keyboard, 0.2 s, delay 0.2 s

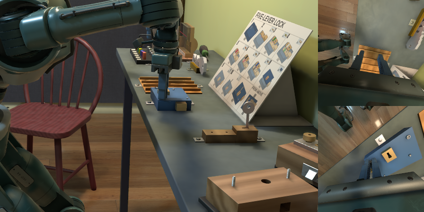R 32 394 1416, 0 100 0, 25 0 97, 8. L 7 290 1779, 0 100 1, 99 0 16, 41. Base. Camera 438, 2 29 96, 100 -5 0

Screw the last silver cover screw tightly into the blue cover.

R> r1 e25 x8
